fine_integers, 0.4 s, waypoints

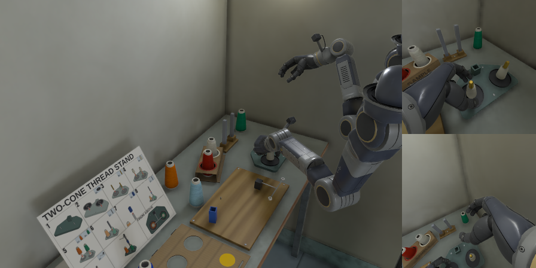R 501 -381 320, 49 51 -71, 72 -69 0, 53, tips 15 13 124, 24 81 125, 7 81 125, -10 40 66, -21 39 59. L 474 -212 55, -11 -53 -84, -98 22 -1, 51, tips 15 -13 125, 23 -80 126, 6 -79 126, -10 -42 60, -22 -40 54. Base. Camera 78 919 865, 47 -71 -53, -84 -54 -2
50149,-38143,31965,-24438,-10412,-10093,5279,1524,1284,12443,2361,8059,12528,655,8068,12537,-987,3999,6556,-2105,3917,5938,47417,-21202,5523,16515,-20745,5003,5134,1457,-1316,12451,2337,-7978,12581,613,-7923,12573,-989,-4160,6025,-2181,-3994,5428,0,0,0

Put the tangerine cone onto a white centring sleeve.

50155,-38145,31961,-24439,-10412,-10092,5339,1538,1292,12445,2352,8052,12517,651,8072,12534,-991,4000,6572,-2074,3915,5932,47412,-21198,5996,16514,-20744,5007,5928,1458,-872,12446,2335,-8469,12576,615,-8484,12533,-985,-3962,6407,-2160,-4070,5769,-17,9,-1
